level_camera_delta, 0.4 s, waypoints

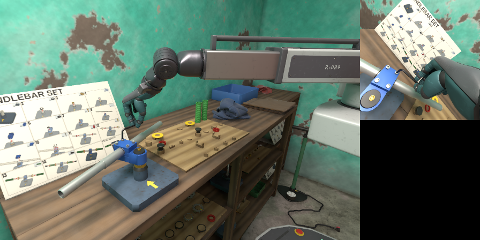R -142 262 647, 1 100 4, -87 -2 49, 0, tips 15 39 122, 24 54 121, 6 53 122, -8 28 67, -17 30 58. Base. Camera 433, 1 36 93, 100 -2 0

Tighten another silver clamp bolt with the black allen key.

R499496498507500494500t502514494i498493498m500493497r500500497l500500499
